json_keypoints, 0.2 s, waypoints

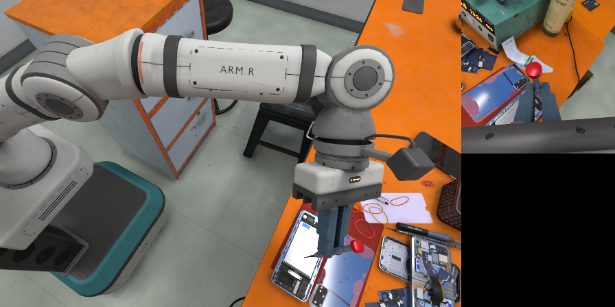R 183 -752 159, -66 -34 -67, -66 69 30, 8. Camera 78 -651 516, 41 23 -88, 48 -88 -1
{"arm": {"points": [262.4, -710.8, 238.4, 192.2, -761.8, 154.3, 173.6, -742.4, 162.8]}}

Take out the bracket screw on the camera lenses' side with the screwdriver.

{"arm": {"points": [247.1, -713.9, 246.9, 171.6, -763.0, 167.0, 160.8, -746.2, 169.4]}}
